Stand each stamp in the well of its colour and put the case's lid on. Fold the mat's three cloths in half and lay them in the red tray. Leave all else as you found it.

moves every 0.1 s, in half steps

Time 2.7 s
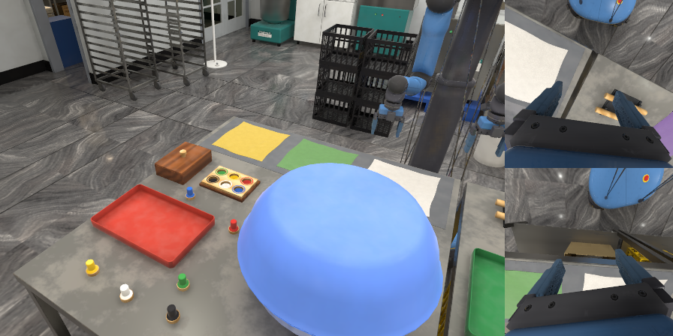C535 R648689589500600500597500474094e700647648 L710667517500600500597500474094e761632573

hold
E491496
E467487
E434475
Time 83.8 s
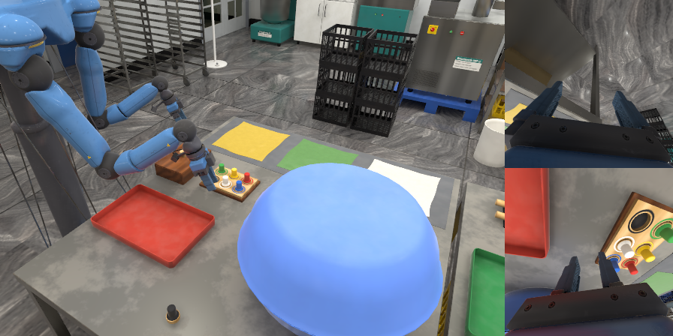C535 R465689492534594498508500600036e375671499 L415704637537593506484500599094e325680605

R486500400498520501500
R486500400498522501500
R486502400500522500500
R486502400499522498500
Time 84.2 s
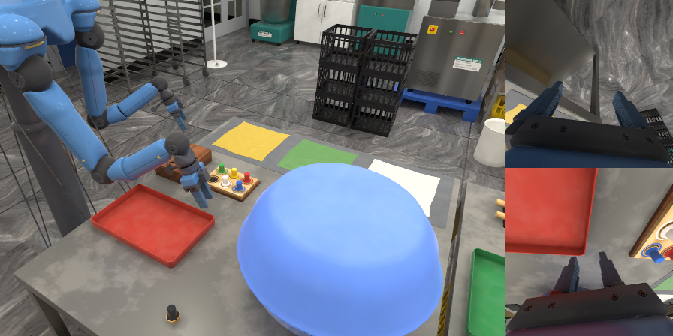C535 R462689469533594492524500597039e374671492 L415704637537593506484500599094e325680605

R486500400498522499500
R486500400498522501500
R486500400500522500500
R487502402500520500500
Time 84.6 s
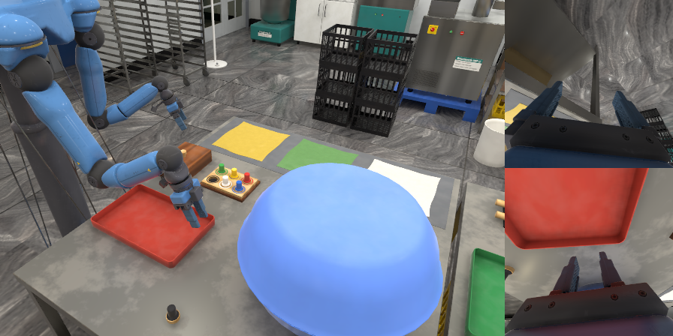C535 R459690447531594487540500592039e375670484 L415704637537593506484500599094e325680605

R486500400498520501500
R484500401498522501500
R486500400500522500503
R486502400500522500500
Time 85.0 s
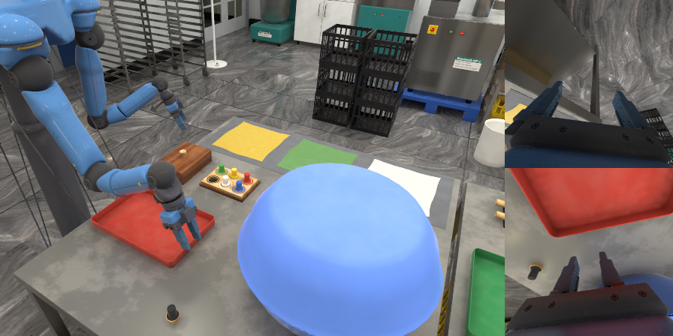C535 R456690424529594482554500584039e377666475 L415704637537593506484500599094e325680605

R487502402498522501500
R487500402498522501500
R484498401500520500500
R485500402499518498500
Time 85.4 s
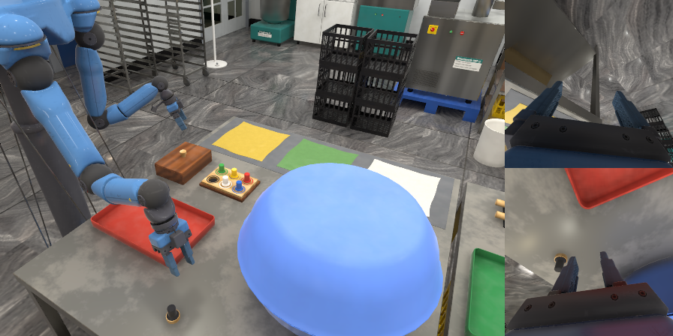C535 R453690402525594478567500574042e380659464 L415704637537593506484500599094e325680605

R486502406498516499500
R487504418498510501500
R492506434
R495506452
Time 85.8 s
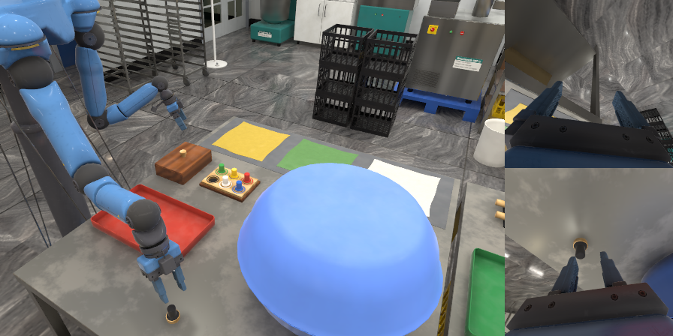C535 R450692384523594475573500569042e382652454 L415704637537593506484500599094e325680605

R495502466
R498500484
hold
R500500500
hold
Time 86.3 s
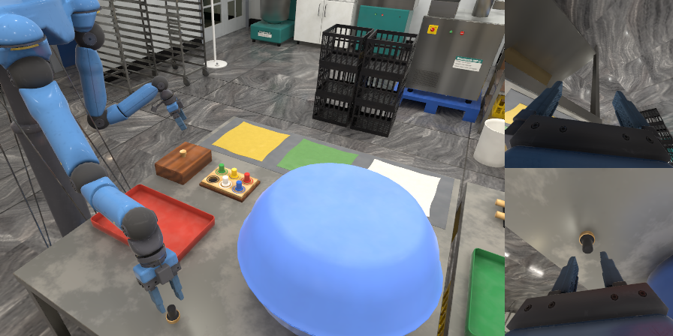C535 R450692379523594475572501569042e382649452 L415704637537593506484500599094e325680605

R500504500500500500497
R500522500500500500497
R500540500500502500496
R500548500
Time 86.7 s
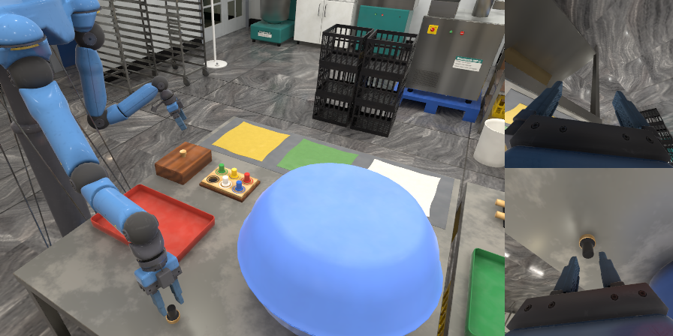C535 R450696379523594475573501569038e382650452 L415704637537593506484500599094e325680605

R500544500
R499526498
R499508498
R500498500
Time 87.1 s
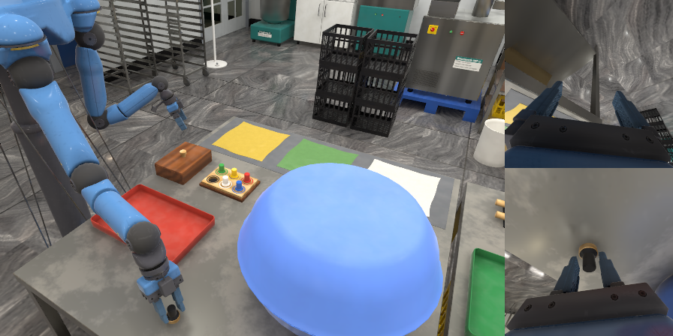C535 R450703379523594475573501568038e382650452 L415704637537593506484500599094e325680605

hold
hold
hold
R500500500500500500462
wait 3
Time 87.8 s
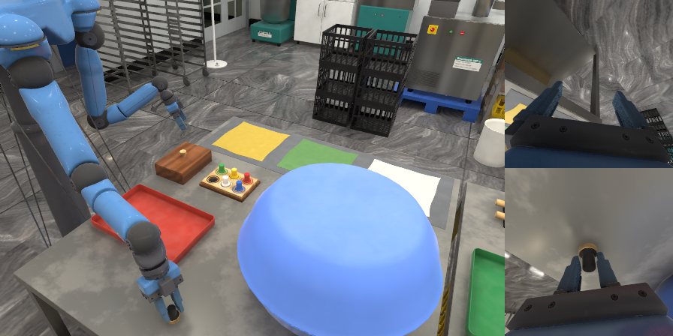C535 R450703379523594475573501568024e382650452 L415704637537593506484500599094e325680605

hold
hold
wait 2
R500482500
R500462500
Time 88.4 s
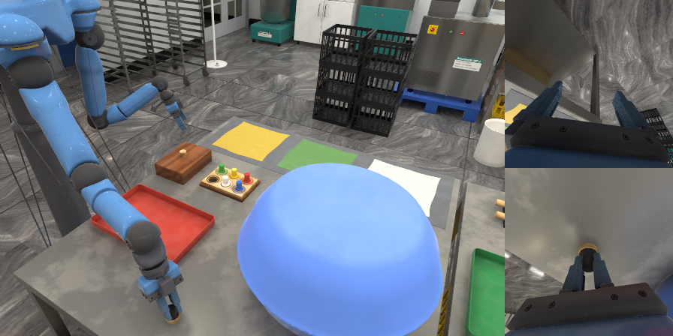C535 R450702379523594475573501568020e382650452 L415704637537593506484500599094e325680605

R501444502
R500436508500498500500
R502446530500494500500
R506466557502488499500
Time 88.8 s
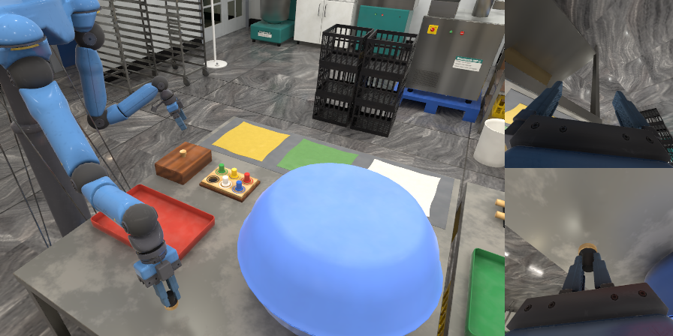C535 R450691380523594475572501569020e382651453 L415704637537593506484500599094e325680605

R508486579502484499500
R509496591500482500500
R510500595501482502500
R510502595501482502500
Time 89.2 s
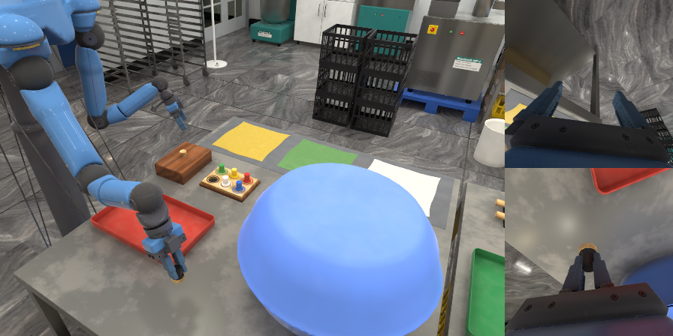C535 R452687398527594478563500577020e380659463 L415704637537593506484500599094e325680605

R510502593500480500500
R508500593500480500500
R508500595502482499500
R510500595502482499500
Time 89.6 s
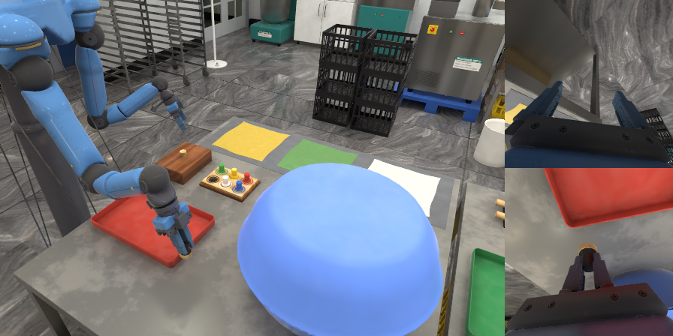C535 R454688422530594482550500587020e377666473 L415704637537593506484500599094e325680605

R510500593500482500500
R508500593500482500500
R508500593502480499500
R510500593502480501500
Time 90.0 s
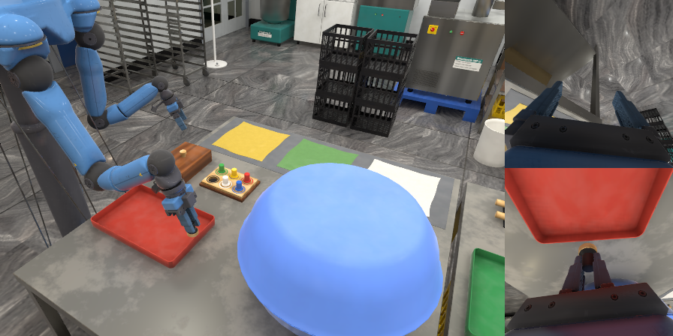C535 R456688440532594486539501592020e374670482 L415704637537593506484500599094e325680605

R510500593501482502500
R508500593500482500500
R508500593500482500500
R510500593500482500500
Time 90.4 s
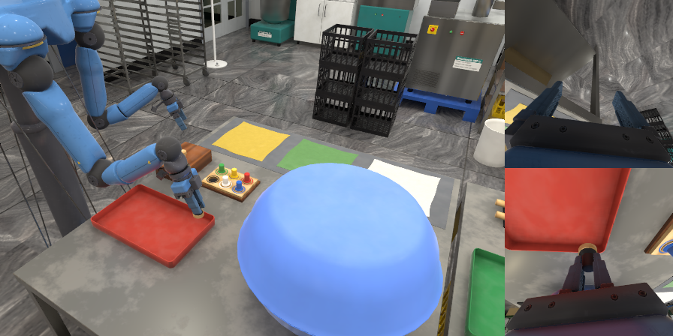C535 R458688464533594491523501597020e372672490 L415704637537593506484500599094e325680605

R508500593502480499500
R508500593502480499500
R508498595500482500500
R508498595500482500500
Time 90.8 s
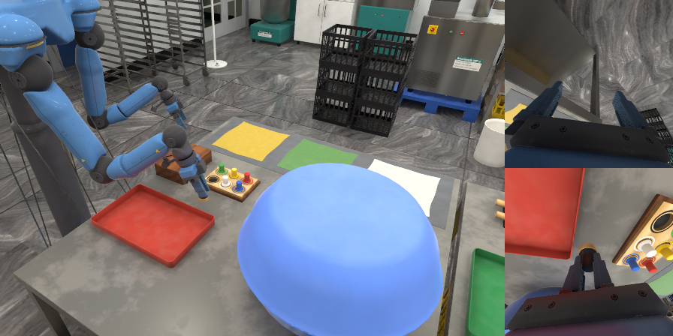C535 R460688485534594496509501600020e372673497 L415704637537593506484500599094e325680605

R508500593502482499500
R508500593502482499500
R508500593500480500500
R507500591500480500500
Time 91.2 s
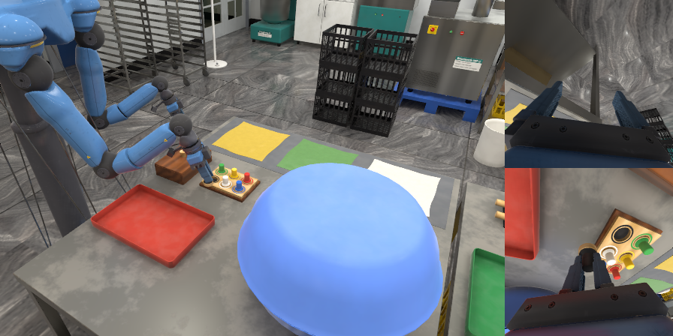C535 R462688506534594501495501600020e373673503 L415704637537593506484500599094e325680605

R508502587502482499500
R508508579502484499500
R505524555500490500500
R501536527500496500500
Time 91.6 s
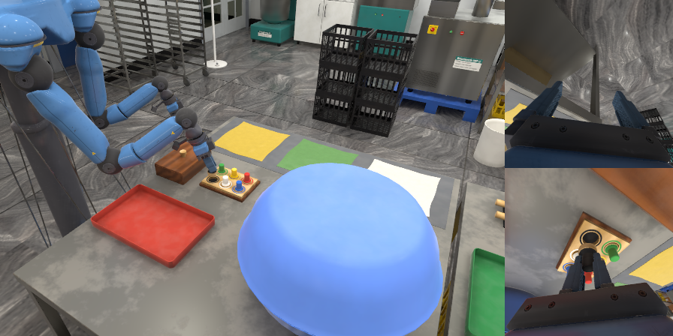C535 R463691523534594505484501599020e373672508 L415704637537593506484500599094e325680605

R500538508
R500530500
R499516498
hold
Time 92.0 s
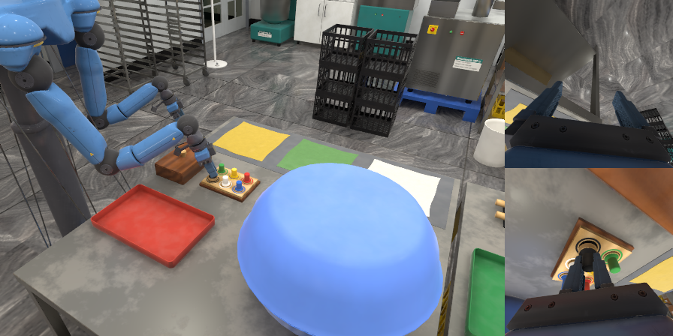C535 R463697523534594505483500599020e371673508 L415704637537593506484500599094e325680605

hold
hold
R499502502
R499504502
R501508502
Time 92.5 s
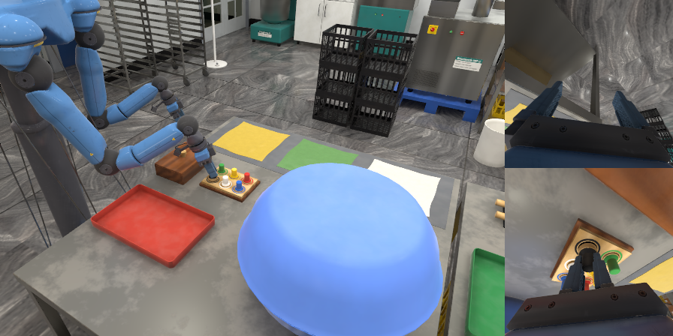C535 R463698524534594505483501599020e371673508 L415704637537593506484500599094e325680605

R501510502
R500512500
R500510500
R500506500
